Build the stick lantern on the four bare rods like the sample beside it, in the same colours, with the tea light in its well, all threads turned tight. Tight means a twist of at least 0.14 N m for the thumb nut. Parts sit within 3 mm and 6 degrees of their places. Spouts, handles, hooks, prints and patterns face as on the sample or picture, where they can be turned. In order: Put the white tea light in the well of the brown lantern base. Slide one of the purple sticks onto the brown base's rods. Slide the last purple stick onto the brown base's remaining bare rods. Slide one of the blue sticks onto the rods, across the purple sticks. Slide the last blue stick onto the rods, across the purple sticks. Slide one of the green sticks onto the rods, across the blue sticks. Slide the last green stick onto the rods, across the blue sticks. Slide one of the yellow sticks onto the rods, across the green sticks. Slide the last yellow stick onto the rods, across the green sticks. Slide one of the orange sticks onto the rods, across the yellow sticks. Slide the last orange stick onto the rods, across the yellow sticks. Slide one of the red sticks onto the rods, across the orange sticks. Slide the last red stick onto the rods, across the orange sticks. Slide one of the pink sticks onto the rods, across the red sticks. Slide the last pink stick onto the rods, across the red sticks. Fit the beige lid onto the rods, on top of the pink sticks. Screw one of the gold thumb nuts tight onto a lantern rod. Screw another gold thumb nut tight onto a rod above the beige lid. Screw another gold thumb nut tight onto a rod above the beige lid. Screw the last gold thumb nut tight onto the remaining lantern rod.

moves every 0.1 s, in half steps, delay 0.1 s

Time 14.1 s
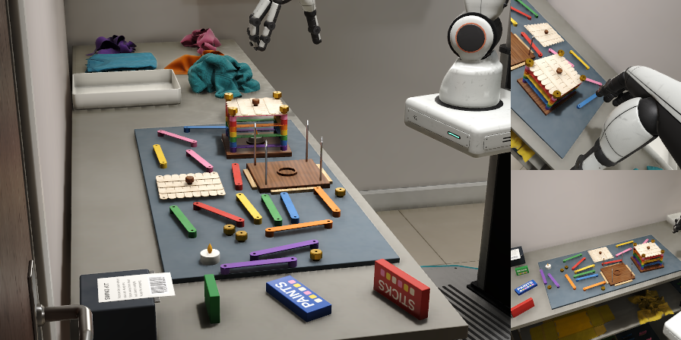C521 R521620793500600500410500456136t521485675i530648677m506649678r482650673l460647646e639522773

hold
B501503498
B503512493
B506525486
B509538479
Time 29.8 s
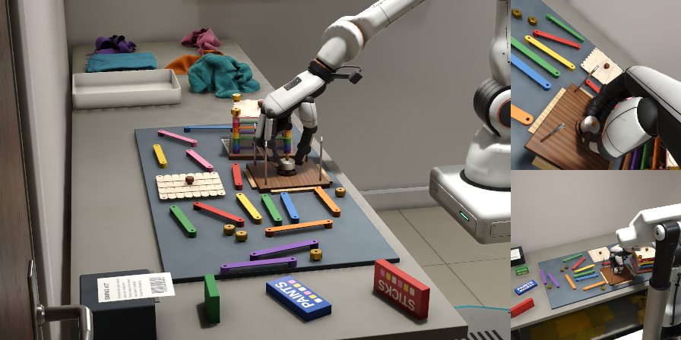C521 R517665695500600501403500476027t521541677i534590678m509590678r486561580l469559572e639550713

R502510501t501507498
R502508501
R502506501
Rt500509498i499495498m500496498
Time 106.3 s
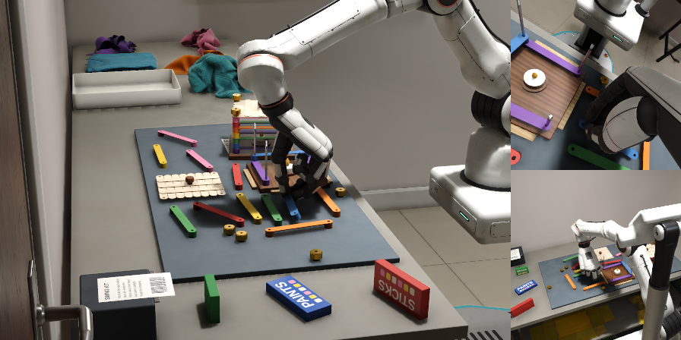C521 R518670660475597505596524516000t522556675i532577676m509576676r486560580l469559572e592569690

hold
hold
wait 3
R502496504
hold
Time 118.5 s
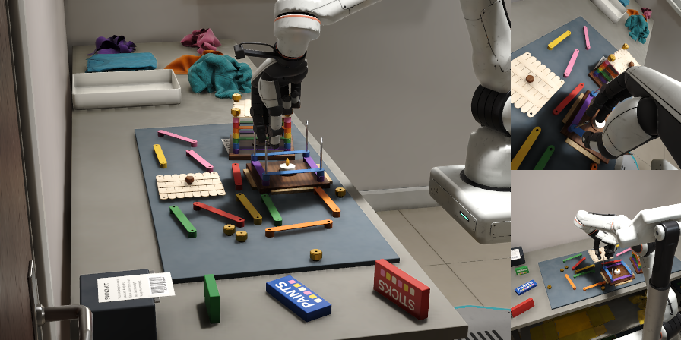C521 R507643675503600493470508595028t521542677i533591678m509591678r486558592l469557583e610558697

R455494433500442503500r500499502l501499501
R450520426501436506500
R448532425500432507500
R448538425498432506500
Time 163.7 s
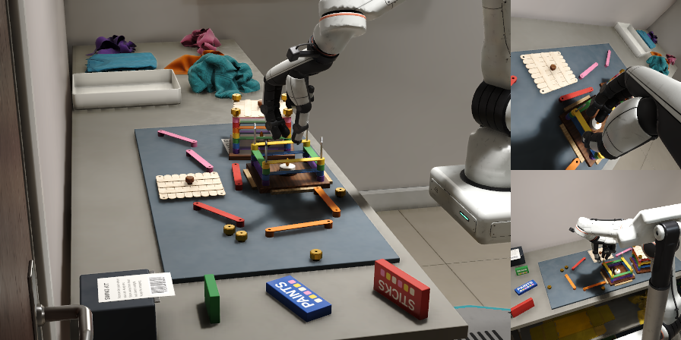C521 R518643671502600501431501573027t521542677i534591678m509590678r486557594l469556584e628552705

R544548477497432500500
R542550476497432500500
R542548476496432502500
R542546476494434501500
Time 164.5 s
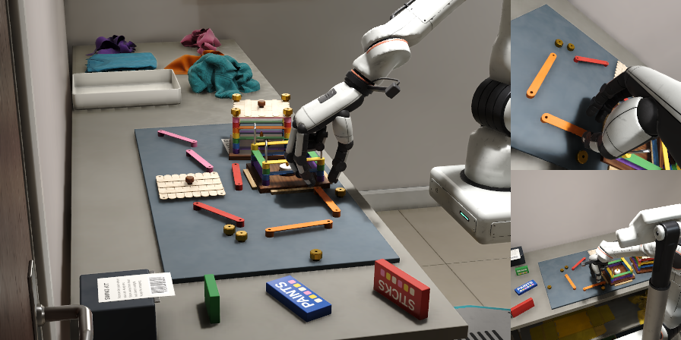C521 R535663661501600502401502483027t521542677i534591678m509590678r486557594l469556584e646551716

R506516499496492499500
R502506501498498499500
hold
hold
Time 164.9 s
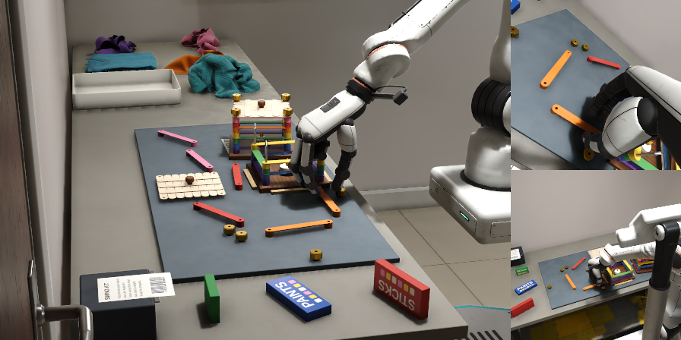C521 R536666660501600501403502474027t521542677i534591678m509590678r486557594l469556584e646550716

hold
hold
R500498500
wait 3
R500512500
R500524500
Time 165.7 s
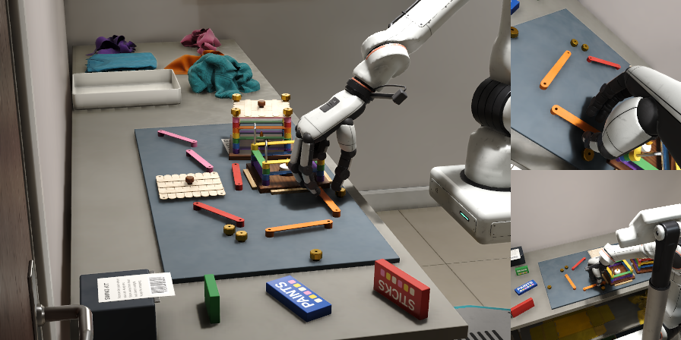C521 R536666660502600500403502475027t521542677i534591678m509590678r486557594l469556584e645550716

R502526501
R502520501
hold
hold
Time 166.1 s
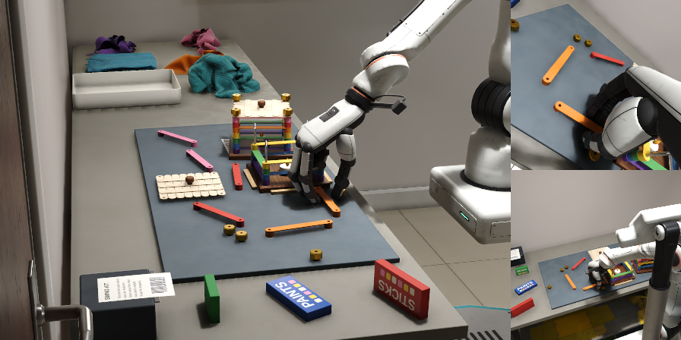C521 R536671660502600500403502475027t521542677i534590678m509590678r486557594l469556584e643550714

hold
Rt500505500i500496500m500495500
R500502503
Rt500505500i500495500m500495500
R502502501500500500500t500505500i500494500m500495500
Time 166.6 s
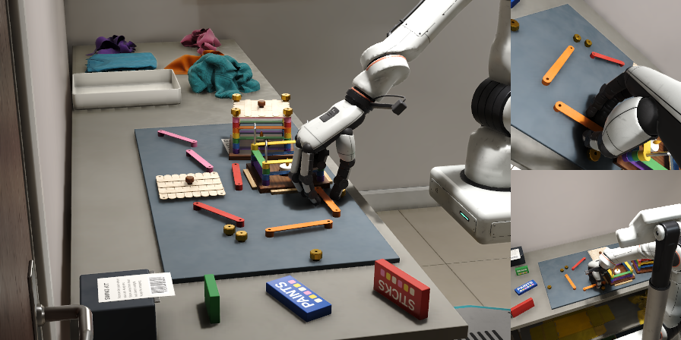C521 R536671660501600500403501475021t521545677i534589678m509587678r486557594l469556584e643550714

R502502501t500505500m500495500
Rt500505500i499493500m500495500
Rt500499499i499492499m500500499
Rt500499499i499492499
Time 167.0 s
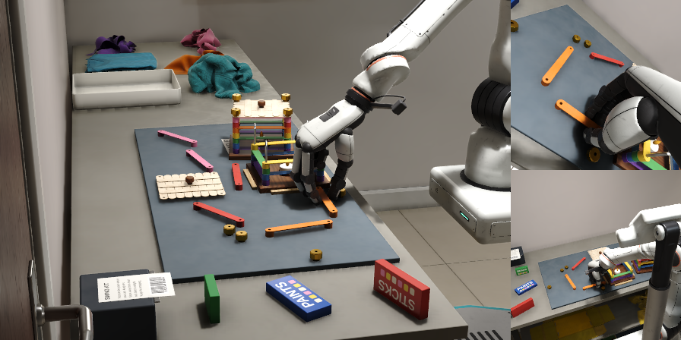C521 R536671660501600500403501475014t521549677i534585679m509583679r486557594l469556584e643550714

Rt500506498i499496498m499496498
Rt501512497i499497498m499494498r500501497l501500498
Rt502515496i499496498m499493498r500500496l501501496
Rt502514497r500500496
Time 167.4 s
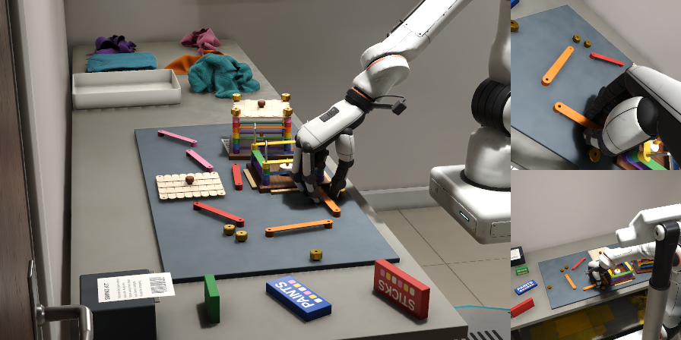C521 R536671660501600500403501475013t521548677i534583678m509582678r486557593l470556584e643550714

R500500503t501513497r500500496l501501496
R500496503t501512497i499494498r500500496l501501497
R502492501r500500496l501501497
R502484501r500501496l500501497
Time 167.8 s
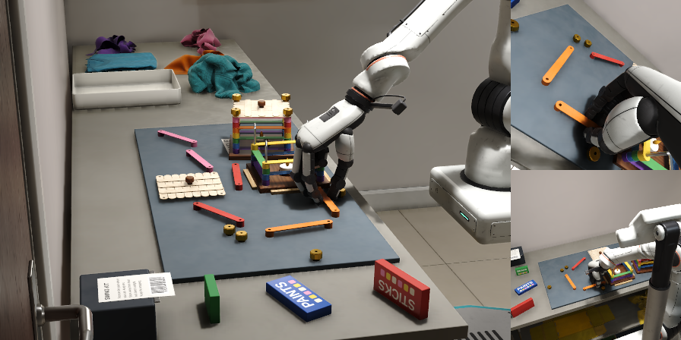C521 R536671660501600500403501475012t521550677i534583679m509583678r486557588l470557579e643550714

R502484501
Rr499501496l500501497
hold
Rm500493497r499501497l500501497
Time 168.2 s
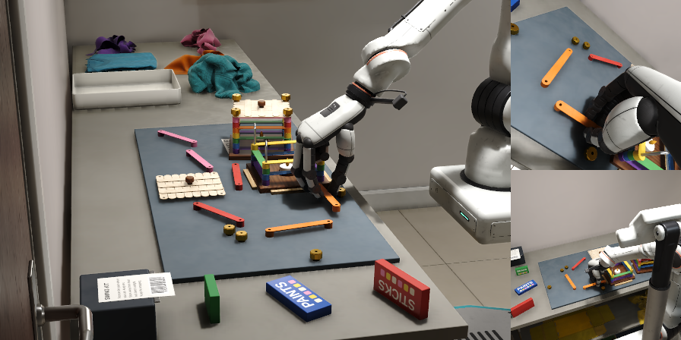C521 R536668660501600500403501475012t521550677i534583678m509583678r486558583l470558575e644550715

hold
R499488502r500502498
R499468504
R499434509
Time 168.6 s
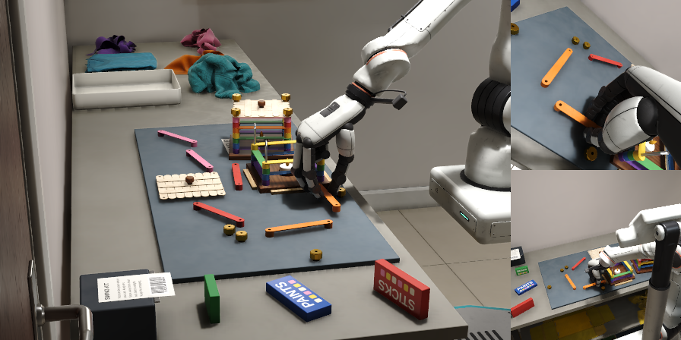C521 R536668660501600500403501475012t521550677i534583678m509583678r486559580l469559573e645550715

R498400516
R496388529
R493392547
R490420572503502500500
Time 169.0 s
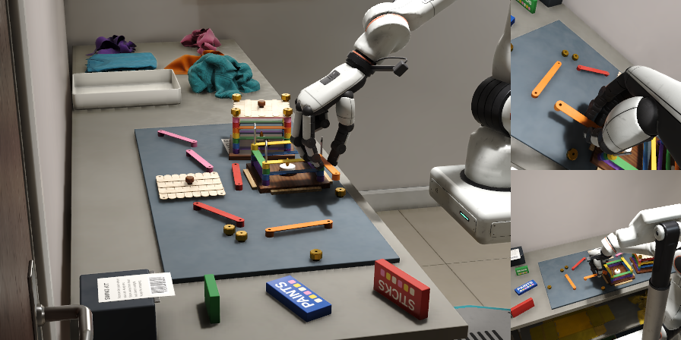C521 R535649663501600500403501475012t521550677i534583678m509583678r486560580l469559573e654551719

R486450601
R483480619503502500500
R480494626502504501500
R483498609
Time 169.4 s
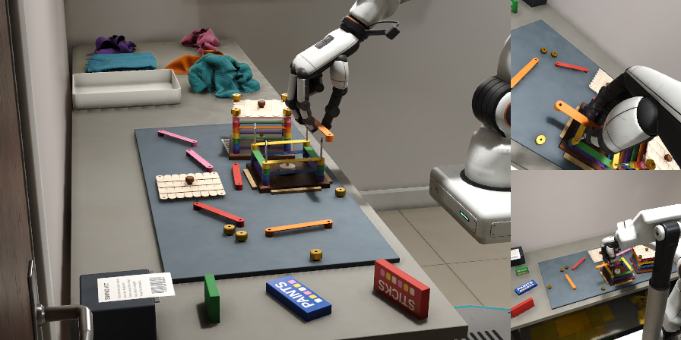C521 R533638683500600501403501476012t521550677i534583678m509583678r486560580l469559573e662553718

R488500581
R493502547
R497502520
hold
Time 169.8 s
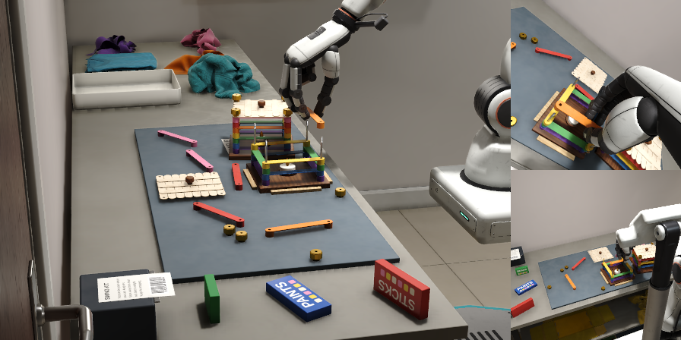C521 R530638701500600500403500477012t521550677i534583678m509583678r486560580l469559573e663553713

hold
hold
R507512500502502497500
R513522499503502492500
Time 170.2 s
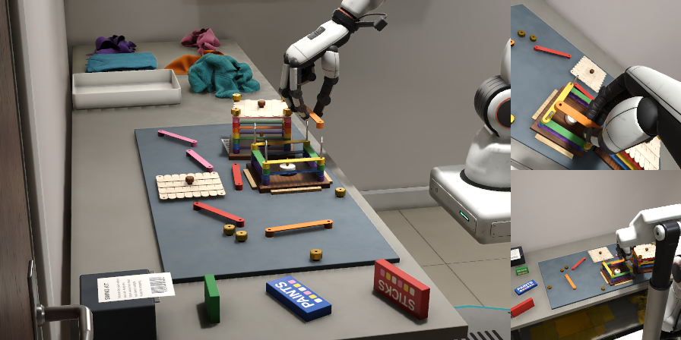C521 R530638701500600501403500477012t521550677i534583678m509583678r486560580l469559573e663553713

R508520499
R501512498i499495499m499492497r499501499
R498508499
R497506500
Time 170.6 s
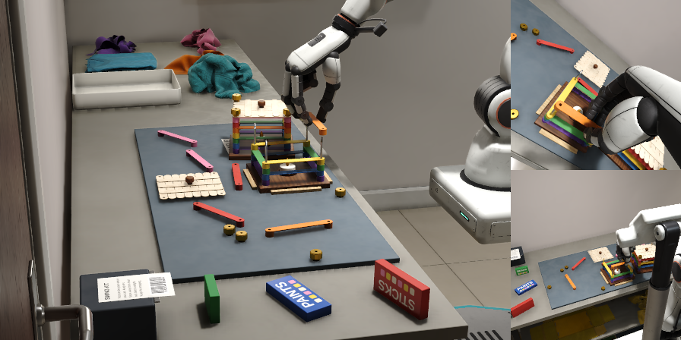C521 R532641701504600503403504478012t521550677i534583678m509582678r486560580l469559572e662553714

R497506500
R497506500
R499508502
R502510501
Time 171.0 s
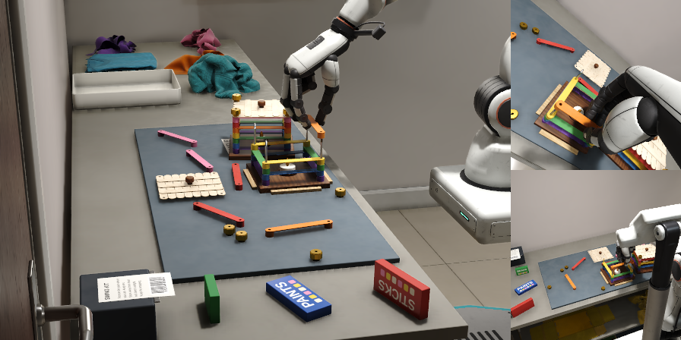C521 R531643701504600503403504478012t521549677i534583679m508582678r485560579l469559572e661552714

hold
Rt500511497m500492496
R499498502
hold
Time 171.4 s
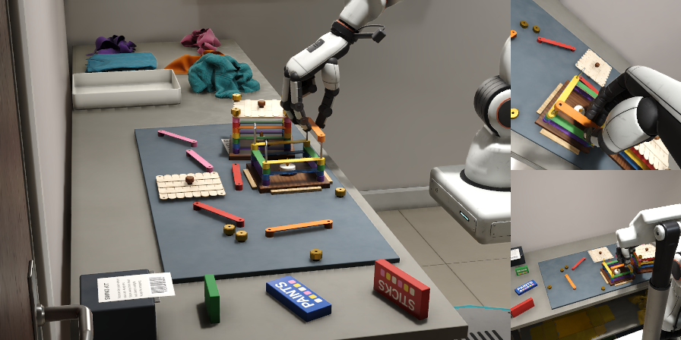C521 R531644701504600503403504478012t521549677i534583679m509582678r485560579l469559572e660552714

R499502502
R500518500
R502538501
R502546501
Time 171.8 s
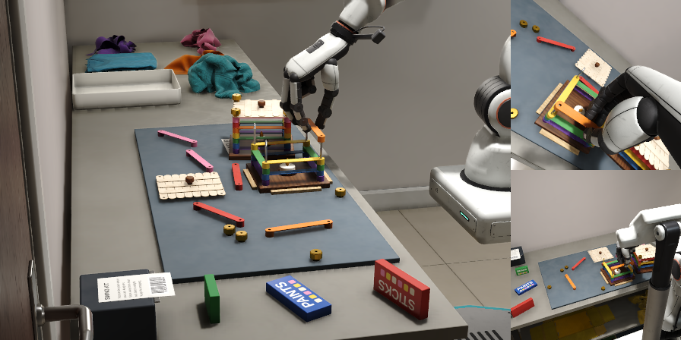C521 R531646701504600503403504478012t521549677i534582679m509582678r485560579l469559572e660552714

R502544501
R500526500
hold
hold
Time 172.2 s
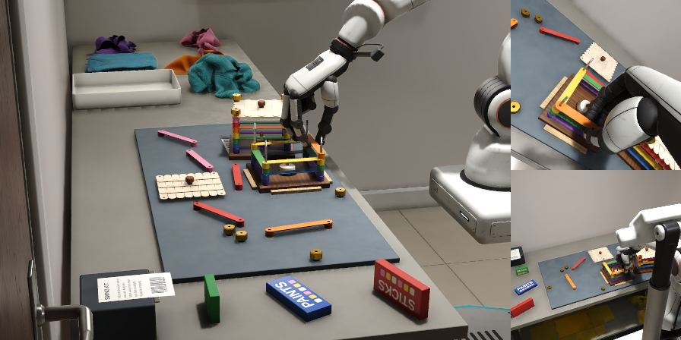C521 R531655701504600503403504478012t521549677i534582679m509581678r485560579l469559572e657552714

hold
R502500501t500509498i499497499m500495498
R500502500t500503499i500499499m500498499
R499504502t500499500i500501500m500501500l500500501
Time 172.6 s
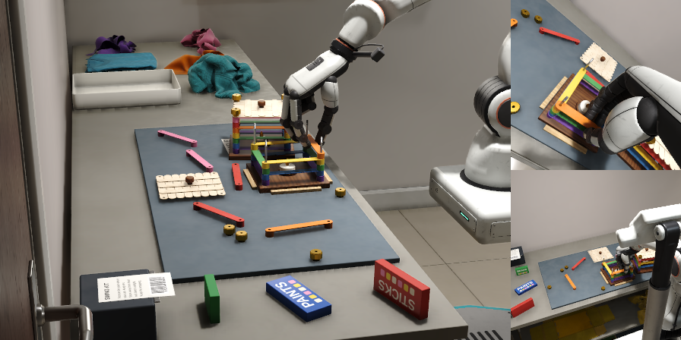C521 R531655701503600503403504478012t521548677i534582679m509581678r485560579l469559572e657552714

Rt500499500l500500501
R502500501t500499500i500502500m500502500l501500500
Rt500498500i500503500m500503500l501500500
R500496500t500495500i500507500m500506500r500499502l501499501
R500492500t500494499i500507500m500507500l500499502
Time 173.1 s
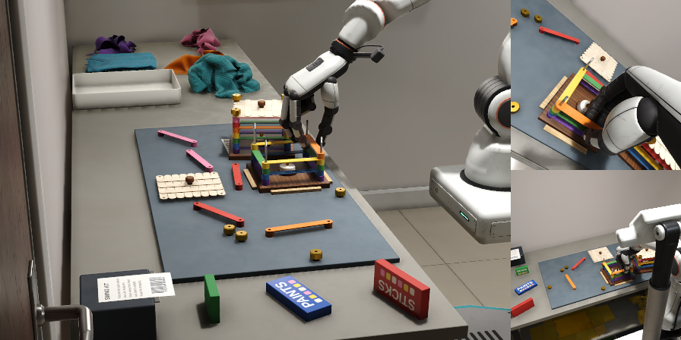C521 R531655701504600503403504478017t521546677i534585678m509584678r485561579l469559573e657552714

R500480500t500497499r501498509l501496505
R500468497500502500500i500501499r500498506l501497508
R499458487500508500500r500499504
R499458477500512500500r500500503l501500505
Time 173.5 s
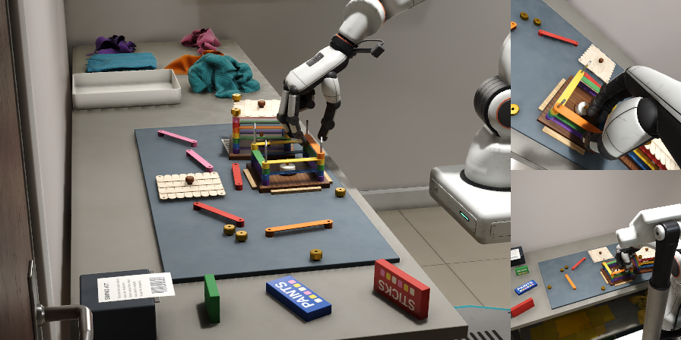C521 R531651701503600503402504479028t521542676i534591678m509591678r486558587l469556578e658552714

R498464469500516500500r500500503
R497472463500520500500l501500503
R497476456500524500500r500500503
R497478453500526500500r500500503
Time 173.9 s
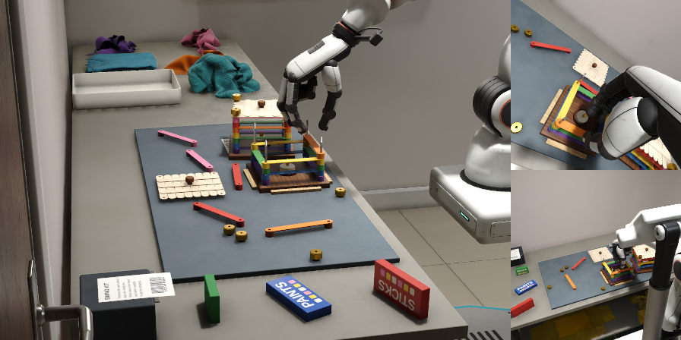C521 R531643694503600502401504491028t521542676i534591678m509591678r486558590l470555583e660552716

R496482448502528501500
R496490445500530503500r500499502
R495504439499534502500
R494520434499538502500
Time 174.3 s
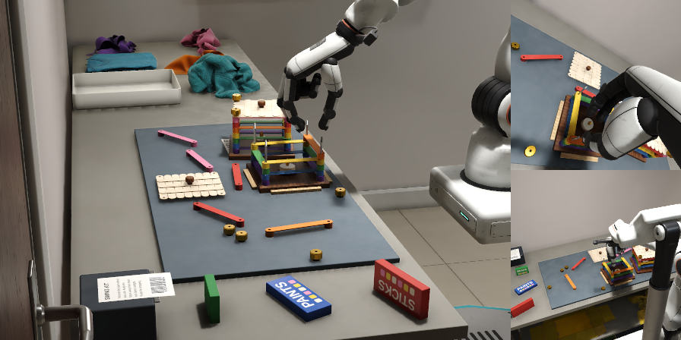C521 R530640683503600502401502512028t521542676i534591678m509591678r486558593l470555585e656552719

R492532422500542500500
R492538413500548500500
R492544403500554500500
R493548398500558500500
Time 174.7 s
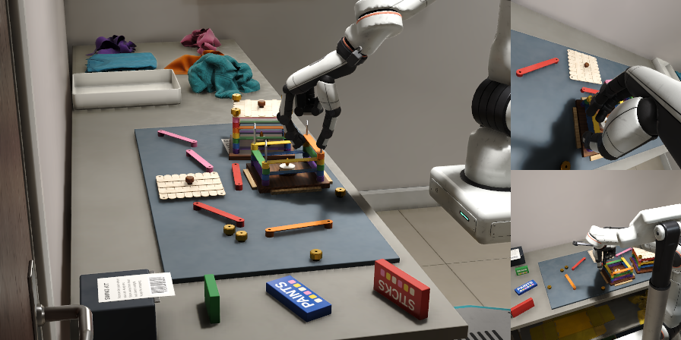C521 R528645666502600501410501543028t521542676i534591678m509591678r486557594l470555585e640550713

R491546400497556500500
R491546400497554500500
R492546403498554499500
R491546407498552499500
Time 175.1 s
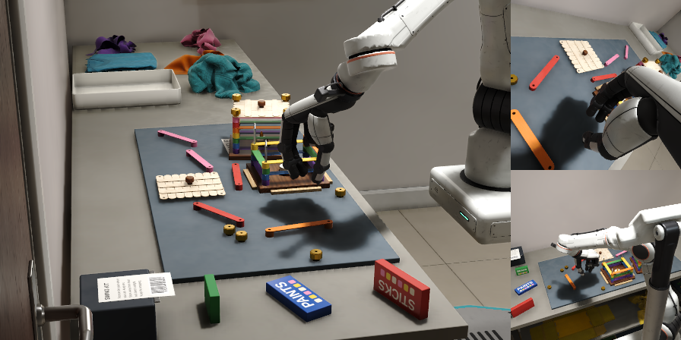C521 R526655644501600500436500577028t521542676i534591678m509591678r486557594l470555585e619556691

R493544418497546500500
R497536443497532498500
R497524470497518498500
R499508492
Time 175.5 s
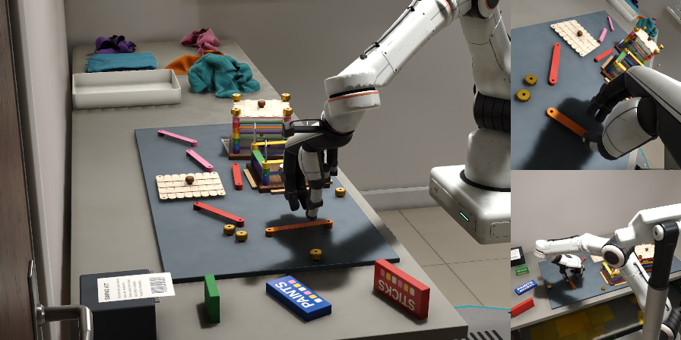C521 R524665626501600501465500594028t521542676i534591678m509591678r486557594l470555585e605570672

hold
R500496503497500500500
hold
hold
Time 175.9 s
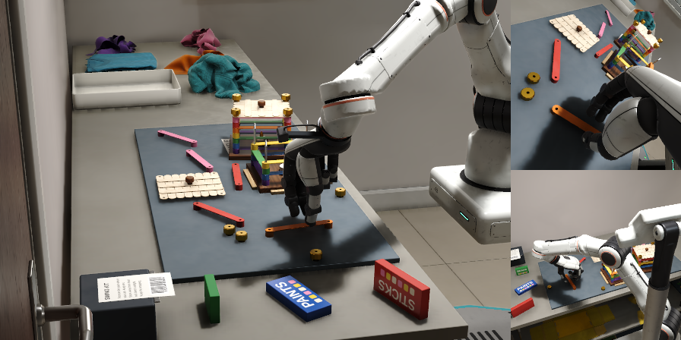C521 R524666625501600499468501595028t521542676i534591678m509591678r486557594l470555585e604571671

R500510503
R503522502
R503524502498500499500
R502516501
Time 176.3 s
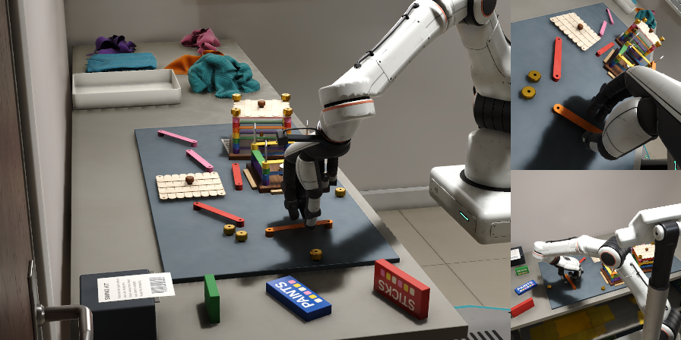C521 R524669625501600499468501595028t521542676i534591678m509591678r486557594l470555585e603571670

R500508503
hold
hold
Rt500502500i500499501m500497500
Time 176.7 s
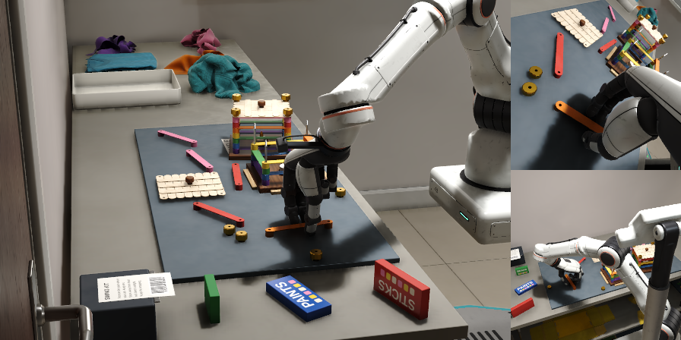C521 R524672625501600498468502595028t521542676i534590677m509591678r486557594l470555585e603572670

Rt500505500i500497501m500495500
hold
Rt500504500i500494500m500495500
Rt500504500i500493499m500495500
Ri500493499m500495500
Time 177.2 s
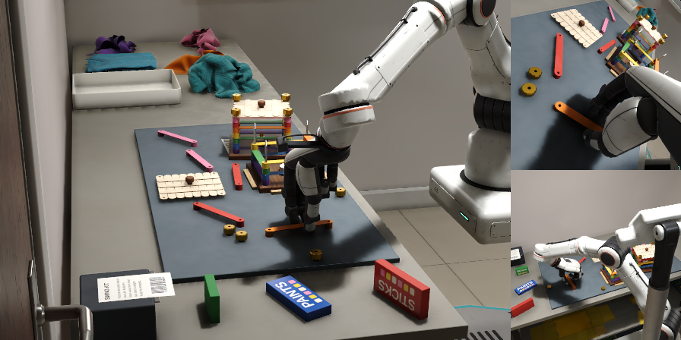C521 R524671625501600499468502595019t521547676i534588679m509586678r486557594l470555585e603572670

Rt500501500i500493499m500499500
Rt500499500
Rt500502499i499498499m500498499
Rt501507498i499498499m500496499r500500498l500500498
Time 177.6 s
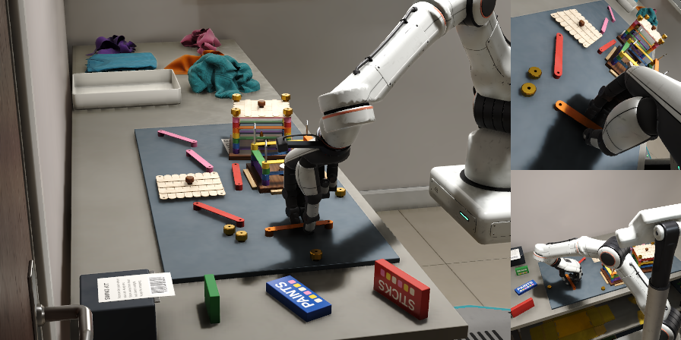C521 R524671625501600499468502595015t521547677i535583679m509583678r486557594l470555585e603572670

Rt501511497i499497498m499495498r500500496l501500496
R502500501t501511497i499495498m499495498r500500496
Rr500500496l501501496
R502496501m500495498r500500496l501501496
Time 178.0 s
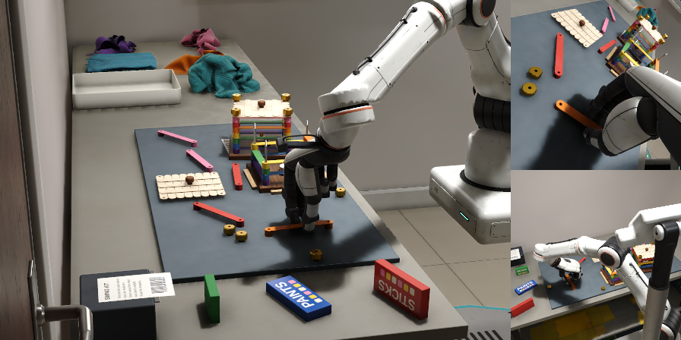C521 R524671625501600499468502595013t521549676i534583678m509582678r486557590l470555581e603572670

R502492501r500501496
R502486501i499495499r500501496l500501497
R502482501r500501496l500501497
R502486501
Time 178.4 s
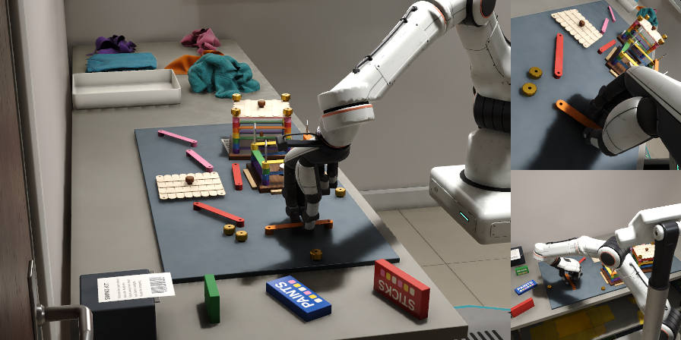C521 R524670625501600498468502595012t521549676i534583678m509582678r486557585l470557577e603572670

R500494503r499501496l500501497
hold
hold
Rr500502499l500501499
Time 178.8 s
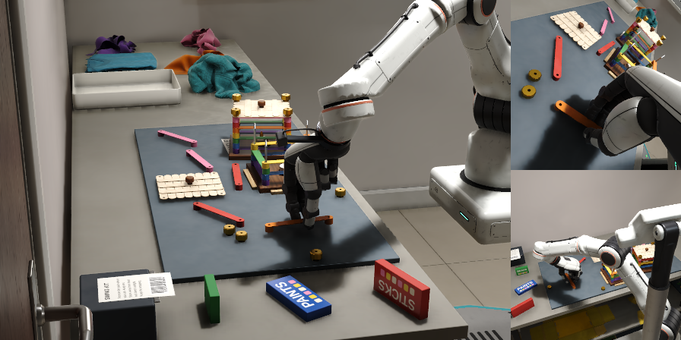C521 R524669625501600498468502595012t521549676i534583678m509582678r486558581l469558573e603571671

hold
R499492509499496502500
R495478521499488502500t500509498r499502499
R488460543500474500500
R477444572500458500500
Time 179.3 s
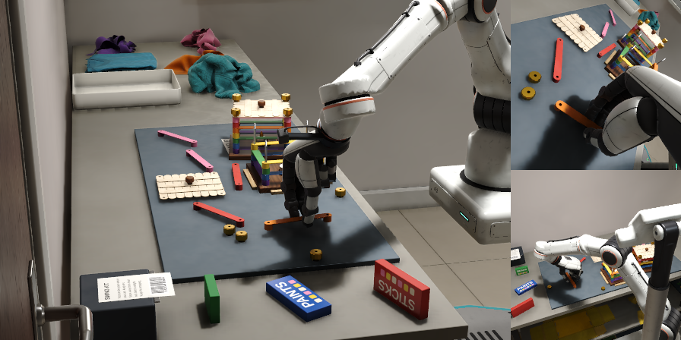C521 R523667626501600498464502593012t521549676i534583678m509582678r486560580l469559573e605569673

R470436595499446502500
R466432604500440503500
R467432607500438503500
R465432606502438501500
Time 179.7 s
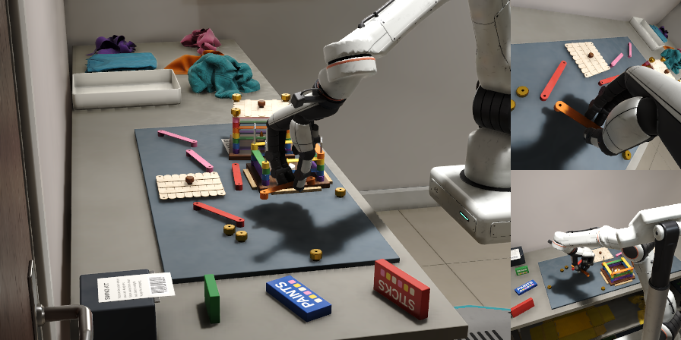C521 R517655645502600498432502573012t521549676i534582678m509582678r485561580l469559573e616557691

R469436601500440503500
R470444595500444503500
R474456587500450503500
R473470577500456503500
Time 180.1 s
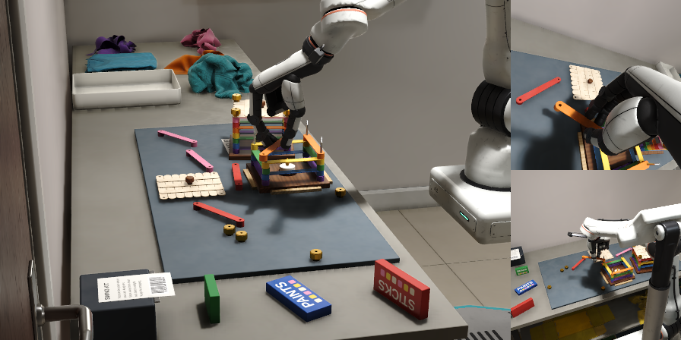C521 R510642666502600499407502536012t521549676i534582678m509582678r485561580l469559573e630551708

R478482568500462503500
R481492560500466503500
R482496556499468502500
R484498553500470500500
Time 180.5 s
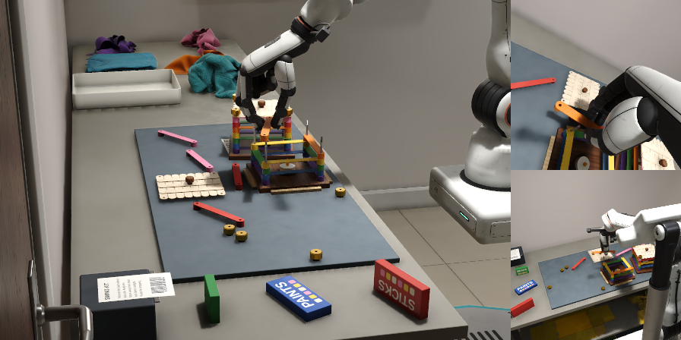C521 R505637681502600500400502505012t521549676i534582678m509582678r485561580l469559573e635551712

R483498550502472501500
R485500544499476502500
R488500536499480502500
R493500527502484501500
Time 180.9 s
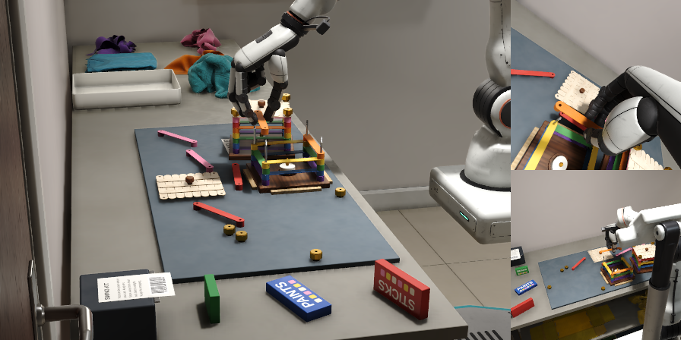C521 R502637692502600500401502484012t521549676i534582678m509582678r485561580l469559573e633551713

R497500518502490501500
hold
hold
hold
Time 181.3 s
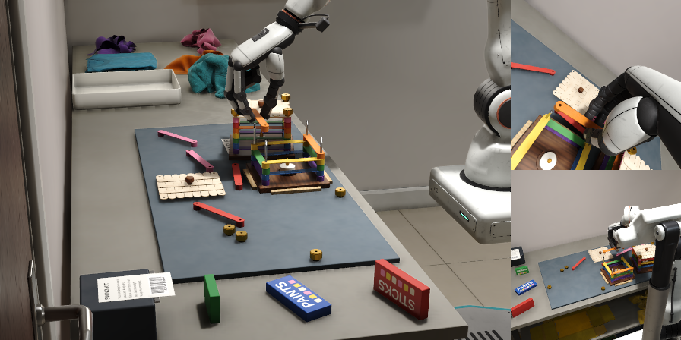C521 R500638696501600501403501476012t521549676i534582678m509582678r485561580l469559573e632551713

hold
hold
R503498500
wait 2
R502500501
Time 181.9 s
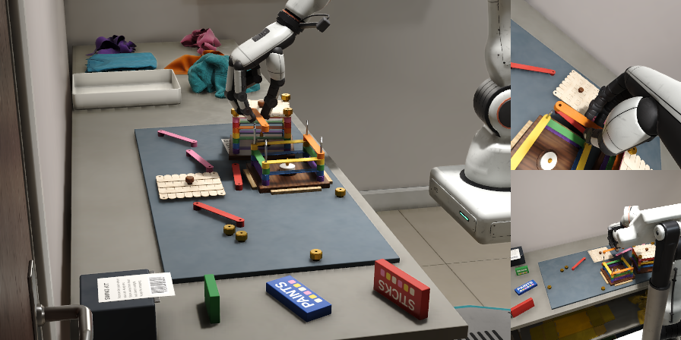C521 R501638695501600501403501476012t521549676i534582678m509582678r485561580l469559573e632551713

hold
R503502500498500499500
R508510499499502494500
R514520498500502493500
R508518499
R501510498500500497500
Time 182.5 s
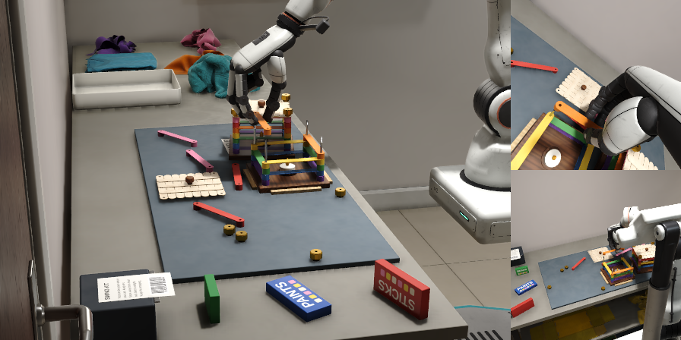C521 R502640695504600501403504477012t521549676i534582678m509582678r485561580l469559573e632551713

R497506500
R497506500
R497506500
R498506499
